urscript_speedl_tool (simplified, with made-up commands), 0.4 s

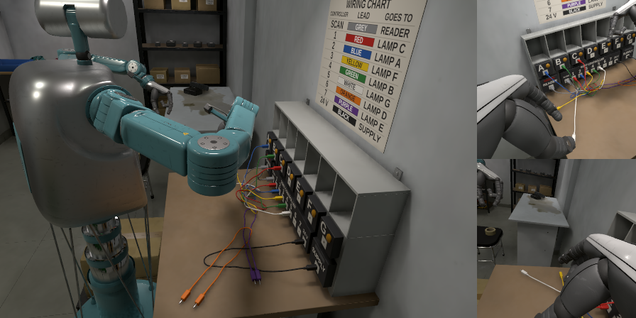R -57 397 890, -48 85 21, 28 -8 96, 72, tips 15 -12 123, 16 104 124, 6 45 83. L -305 403 1198, 11 86 -50, -99 8 -8, 16, tips 15 -25 124, 16 -68 125, 6 -43 74. Base. Camera 692, 1 46 89, 100 -3 0

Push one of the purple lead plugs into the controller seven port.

right: speedl(in_tool([-0.010, -0.003, -0.001, -0.02, -0.02, 0.01]), a=5)
right: rq_move(72)
right: set_thumb([0.000, 0.008, 0.001])
right: set_index([-0.004, -0.011, 0.001])
right: set_middle([0.000, 0.001, -0.003])
left: speedl(in_tool([0.000, 0.000, 0.000, 0.00, 0.00, 0.00]), a=5)
left: rq_move(212)
left: set_thumb([0.000, 0.000, 0.000])
left: set_index([0.000, 0.000, 0.000])
left: set_middle([0.000, 0.000, 0.000])
set_base([0.000, 0.000, 0.000])
